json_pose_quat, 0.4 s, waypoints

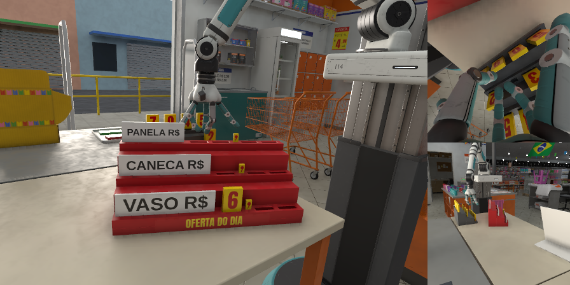R 510 -274 155, 0 0 -100, 2 -100 0, 21, tips 0 -19 146, 112 -36 130, 11 15 146, -11 15 147, -111 -36 131. Base. Camera 924 474 338, -50 -82 -26, -86 51 6
{"arm": {"position": [0.510, -0.274, 0.155], "rotation": [0.002, -1.000, -0.011, 0.002], "gripper": 0.021, "thumb": [0.000, -0.019, 0.146], "index": [0.112, -0.036, 0.130], "middle": [0.011, 0.015, 0.146], "ring": [-0.011, 0.015, 0.147], "little": [-0.111, -0.036, 0.131]}, "base": [0.000, 0.000, 0.000]}

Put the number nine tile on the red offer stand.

{"arm": {"position": [0.510, -0.272, 0.087], "rotation": [0.002, -1.000, -0.015, 0.003], "index": [0.113, -0.036, 0.129], "middle": [0.011, 0.014, 0.146], "little": [-0.114, -0.037, 0.128]}}
